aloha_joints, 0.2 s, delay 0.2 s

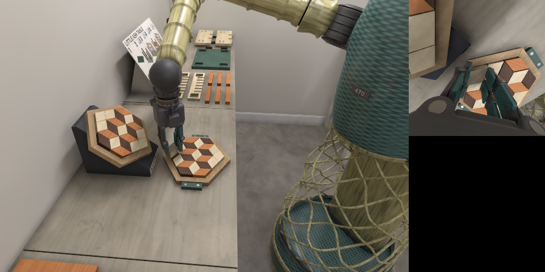R joints 111 42 55 107 100 67 -33, 720 -193 63, 0 0 -100, -100 -2 0, 30. Torso joints 600. Base. Camera 901 472 584, -33 -74 -58, -92 40 0
[1.945, 0.742, 0.966, 1.872, 1.749, 1.168, -0.585, 0.27, 0.600, 0.000, 0.000, 0.000]

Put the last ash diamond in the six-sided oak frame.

[1.939, 0.729, 0.956, 1.871, 1.737, 1.170, -0.572, 0.18, 0.600, 0.000, 0.000, 0.000]
